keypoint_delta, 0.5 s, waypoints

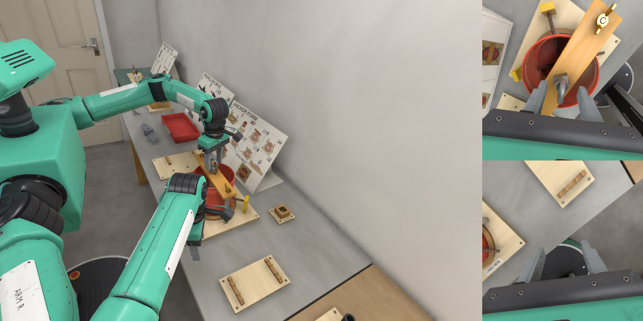R -67 596 422, 10 99 1, -1 1 -100, 59. L -55 544 738, 0 100 0, -63 0 -78, 49. Base. Camera 768, 5 58 81, 100 -8 0

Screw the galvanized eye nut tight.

R500500500500500501500500501 L501500501528500481471501518
